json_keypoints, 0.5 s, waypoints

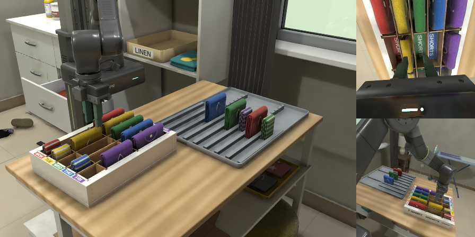R 509 -403 149, 0 -1 -100, 100 5 0, 34. Base. Camera 1324 -944 638, -59 66 -45, 74 67 1
{"arm": {"points": [509.2, -402.3, 269.0, 482.4, -404.4, 149.0, 536.4, -401.6, 149.1]}, "base": [0.0, 0.0, 0.000]}

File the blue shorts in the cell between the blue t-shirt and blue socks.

{"arm": {"points": [543.9, -213.7, 269.1, 517.6, -214.7, 149.1, 571.0, -212.9, 149.2]}, "base": [0.0, -0.1, 0.000]}
